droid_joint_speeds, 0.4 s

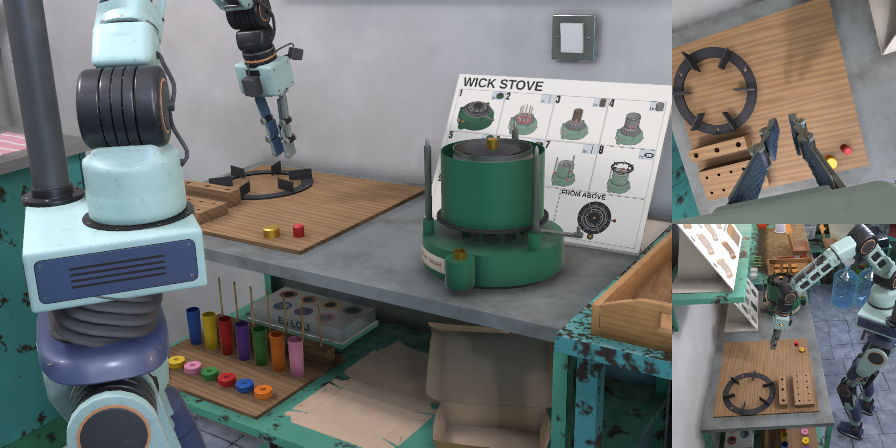R joints -75 41 -21 88 11 41 17, 359 518 1004, 20 14 -97, 58 -81 0, 20. Torso joints 427. Base. Camera -43 -1182 1408, 27 91 -31, 95 -30 -5

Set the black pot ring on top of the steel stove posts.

[-0.02, 0.45, 0.21, -0.62, -0.04, 0.10, -0.12, 0.85, 0.000, 0.000, 0.000, 0.000]
